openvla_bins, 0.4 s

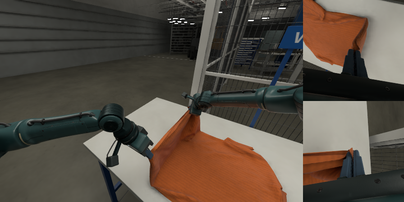R 240 41 714, -1 23 97, 29 -93 22, 3. L -10 194 426, 46 72 53, -69 -8 71, 3. Base. Head 0 28. Camera 1365, 0 -88 -47

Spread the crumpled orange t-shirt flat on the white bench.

148 134 116 128 128 128 2 147 135 116 128 128 128 1 142 148 128 128 128
